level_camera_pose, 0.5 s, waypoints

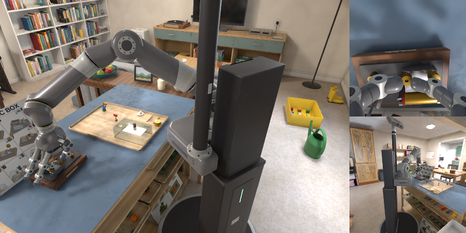R -499 691 721, 0 100 1, -47 0 -88, 11, tips 0 -20 158, 30 125 157, 0 14 160, -30 124 157. Base. Camera 1566, 0 54 84, 100 0 0
R375673430500600501453500412011t500500500i500500500m500500500r500500500 B500500500

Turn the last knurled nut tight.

R375673430500600501416500446000t500514492i500486512m500478487r500486511
